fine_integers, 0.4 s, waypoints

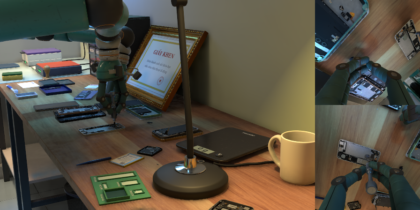R 501 -74 67, 1 0 -100, 93 37 1, 4, tips 0 -10 145, 12 11 146, -12 12 146. L 549 66 34, -28 -12 -95, -70 -65 29, 0, tips 0 6 145, 12 -4 146, -12 -3 146. Base. Camera 71 -1256 391, 43 87 -25, 90 -45 -2
50061,-7435,6653,17643,25872,63,385,0,-981,14513,1151,1071,14587,-1152,1157,14557,54868,6567,3399,26490,-11768,-3048,0,0,568,14511,1152,-393,14625,-1151,-319,14633,0,0,0

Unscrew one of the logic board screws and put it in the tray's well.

50099,-7618,6457,8579,30197,50,0,0,848,13577,1151,-260,14042,-1151,-474,13853,54897,6547,3378,26489,-11768,-3052,0,0,388,14444,1151,-241,14542,-1151,-162,14586,-3,2,-1
